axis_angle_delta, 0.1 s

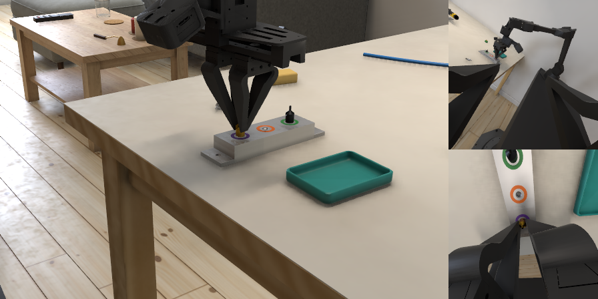R 458 -155 39, 0 0 -100, 21 -98 0, 9. L 241 154 225, 33 -94 -12, -89 -35 29, 66. Camera 132 -674 275, 47 79 -40, 86 -51 0

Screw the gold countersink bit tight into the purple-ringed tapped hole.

right position: 0.0 0.1 0.0; rotation: 0.00 0.00 -1.00 22.5; gripper: 0.0
left position: 0.0 0.0 0.0; rotation: -0.63 -0.27 0.72 0.1
